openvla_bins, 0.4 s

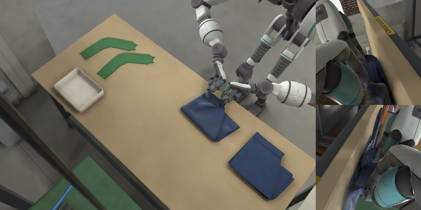R 318 -105 1907, -70 72 -3, 66 62 -42, 0, tips 22 58 152, 24 78 154, 9 56 78. L 400 -33 1868, -73 68 -1, 65 69 -30, 0, tips 23 -46 152, 25 -69 154, 9 -56 79. Base. Camera 1677, -2 -48 -88

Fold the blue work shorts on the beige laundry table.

129 128 129 128 128 128 1 128 128 128 128 128 128 128 128 128 129 128 129 128 128 128 0 128 128 128 128 128 128 128 128 128 128 128 128
